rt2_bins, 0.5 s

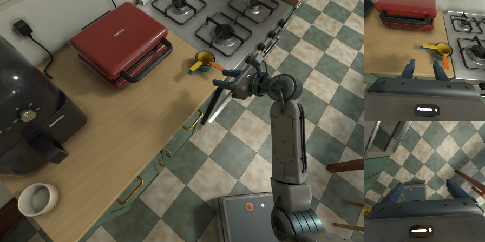R 725 -240 174, 0 0 -100, 0 -100 0, 110. L 675 365 117, 58 58 -57, 70 -71 0, 46. Camera 325 568 636, 36 -9 -93, -9 -99 7

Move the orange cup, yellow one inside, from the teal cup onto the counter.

0 128 128 128 128 128 128 0 171 97 115 126 131 130 149
